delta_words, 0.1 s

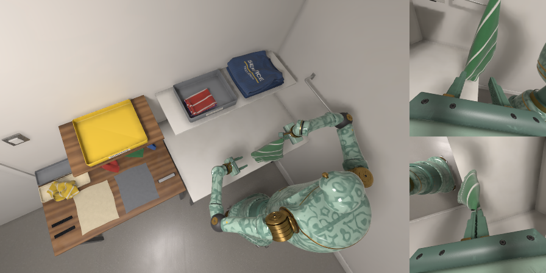R 566 1126 494, 3 99 17, -44 -14 89, 2. L 351 1326 397, 85 31 42, 44 0 -90, 51. Base. Camera 2344, 7 92 39, 100 -7 0

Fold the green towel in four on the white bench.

R left 8 up 7 near 9 cw 7 open 1 L right 3 down 5 tipaway 0 close 3 B500500500
